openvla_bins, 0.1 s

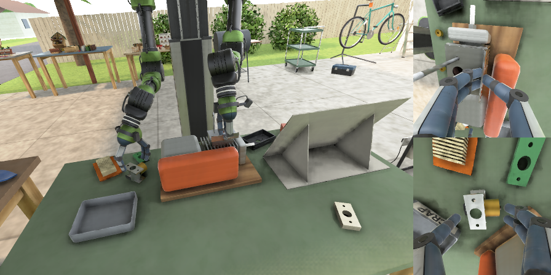R -272 92 769, 0 90 44, 56 -37 74, 77, tips 0 -48 145, 12 47 147, -12 46 147. L 65 -9 706, 2 75 66, 22 64 -74, 0, tips 0 7 144, 12 -6 146, -12 -7 146. Base. Camera 532, -6 -85 -52

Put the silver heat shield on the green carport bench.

128 123 125 128 128 128 150 128 132 128 128 124 128 128 125 128 128 125 126 128 128 128 0 128 128 128 128 128 128 128 128 128 128 128 128
